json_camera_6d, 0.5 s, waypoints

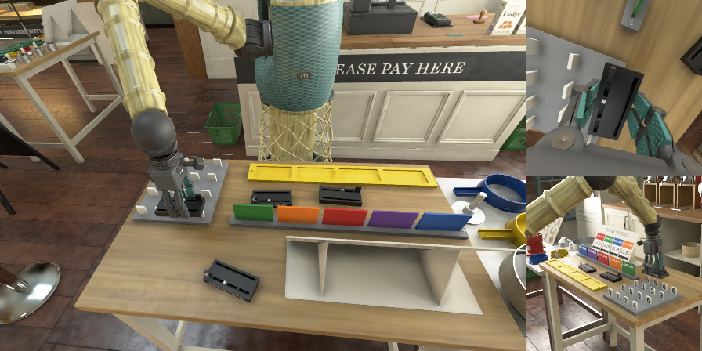R -222 76 685, 4 73 68, -6 68 -73, 55. Base. Camera 1408, -6 -72 -69
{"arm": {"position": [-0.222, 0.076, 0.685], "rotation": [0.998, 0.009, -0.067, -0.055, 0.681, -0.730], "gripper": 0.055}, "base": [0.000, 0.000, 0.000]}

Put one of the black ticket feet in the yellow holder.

{"arm": {"position": [-0.058, -0.013, 0.773], "rotation": [0.996, 0.036, -0.082, -0.084, 0.671, -0.737], "gripper": 0.045}, "base": [0.000, 0.000, 0.000]}
